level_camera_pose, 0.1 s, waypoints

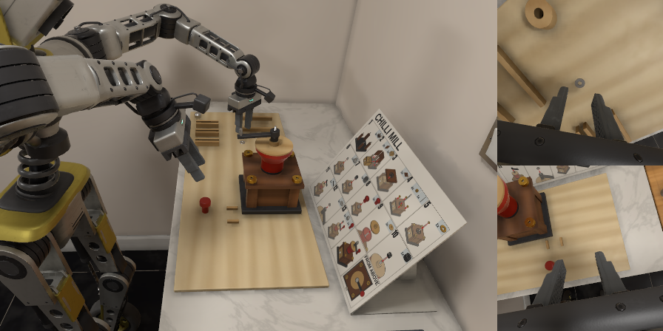R -77 467 632, 46 89 4, 8 0 -100, 42. L 19 637 1096, 0 100 0, -65 0 -76, 34. Camera 706, 3 58 81, 100 -6 0
R481617408546589504508500400042 L505659524500600500435500424034

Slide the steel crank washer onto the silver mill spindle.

L505664524500600500435500424034
